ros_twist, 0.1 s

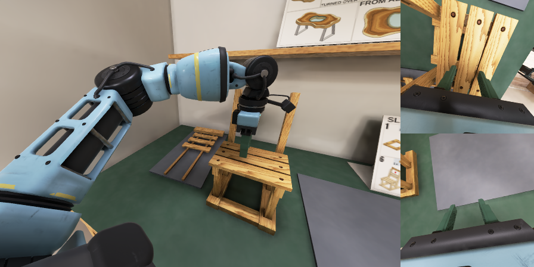R 456 -214 150, 55 16 -82, 27 -96 -1, 52. L 549 198 216, 1 -2 -100, -96 -29 0, 51. Base. Head 43 26. Camera 203 63 435, 66 61 -44, 68 -73 0

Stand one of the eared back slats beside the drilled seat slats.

right_twist: {linear: {x: 0.000, y: 0.000, z: 0.000}, angular: {x: 0.00, y: 0.00, z: 0.00}}
right_gripper: {position: 0.052}
left_twist: {linear: {x: -0.087, y: 0.101, z: 0.125}, angular: {x: -0.17, y: -0.30, z: 0.46}}
left_gripper: {position: 0.051}
cmd_vel: {linear: {x: 0.000, y: 0.000}, angular: {z: 0.00}}
head: {pan: 0.00, tilt: 0.00}
